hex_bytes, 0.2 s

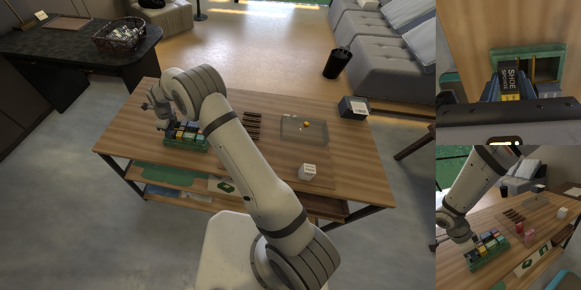R -227 692 558, 0 100 0, 20 0 98, 32. Base. Camera 770, 0 82 57, 100 0 0

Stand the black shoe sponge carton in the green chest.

8008008008077FC7FE935800800800
